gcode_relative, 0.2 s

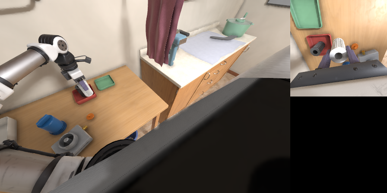R 743 56 168, 0 0 -100, -97 -25 0, 46. Base. Camera 234 -39 560, 53 -32 -79, -52 -85 0

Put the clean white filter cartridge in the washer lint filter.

G91 G1 X-43.4 Y32.4 Z9.0 A0.0 B0.0 C0.0 S36.3
